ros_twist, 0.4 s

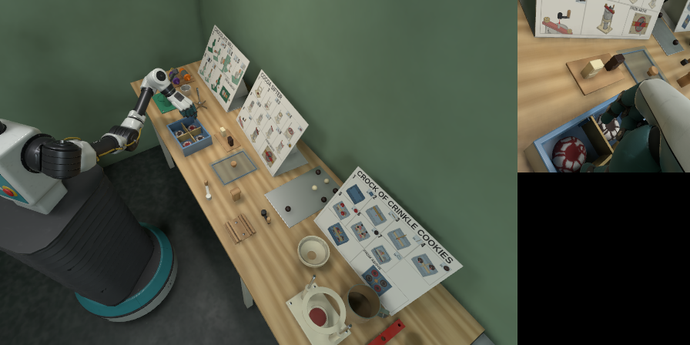R 599 -276 106, 3 -1 -100, -12 -99 1, 32, tips 16 14 124, 15 79 126, 6 44 72, -10 40 64, -22 40 56. Base. Camera -323 -931 1072, 57 18 -80, 31 -95 0

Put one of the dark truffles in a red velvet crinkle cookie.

twist: {linear: {x: 0.004, y: 0.008, z: 0.000}, angular: {x: -0.01, y: 0.00, z: 0.00}}
gripper: {position: 0.032}
thumb: {thumb_x: 0.000, thumb_y: 0.000, thumb_z: 0.000}
index: {index_x: 0.000, index_y: 0.000, index_z: 0.000}
middle: {middle_x: 0.000, middle_y: 0.000, middle_z: 0.000}
ring: {ring_x: 0.001, ring_y: 0.000, ring_z: 0.005}
little: {little_x: 0.003, little_y: -0.004, little_z: 0.010}
cmd_vel: {linear: {x: -0.013, y: -0.022}, angular: {z: -0.048}}
